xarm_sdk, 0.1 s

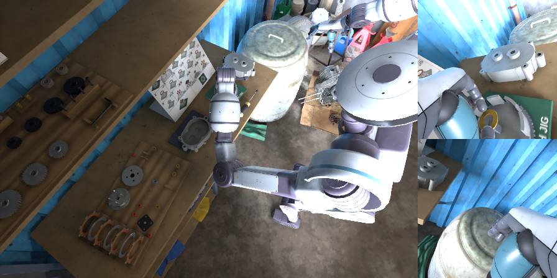R 299 -654 151, 0 0 -100, 94 -35 0, 119, tips 21 -14 152, 30 130 154, 6 130 155. L 680 -227 74, 0 0 -100, -57 82 0, 16, tips 24 -32 134, 26 -83 136, 9 -55 81. Base. Camera 327 560 1185, 23 -37 -90, -89 -45 -5
right.set_servo_cartesian([299.1, -653.6, 151.4, -179.8, 0.3, 69.5])
right.set_gripper_position(850)
right.move_thumb(21.3, -13.6, 151.9)
right.move_index(29.9, 129.6, 153.6)
right.move_middle(5.8, 130.3, 154.5)
left.set_servo_cartesian([680.2, -227.3, 74.4, -179.9, -0.1, -145.4])
left.set_gripper_position(116)
left.move_thumb(24.1, -32.2, 133.6)
left.move_index(26.0, -82.6, 135.6)
left.move_middle(8.7, -55.1, 81.2)
base.move(0.0, 0.0, 0.0)

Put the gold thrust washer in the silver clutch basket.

right.set_servo_cartesian([299.2, -653.5, 151.4, -179.8, 0.3, 69.5])
right.move_thumb(21.2, -13.5, 151.9)
left.set_servo_cartesian([679.8, -225.8, 66.5, -179.9, -0.1, -145.4])
left.set_gripper_position(7)
left.move_thumb(24.0, -34.3, 132.2)
left.move_index(26.6, -78.5, 134.2)
left.move_middle(8.7, -55.2, 81.2)
base.move(0.0, 0.1, 0.0)
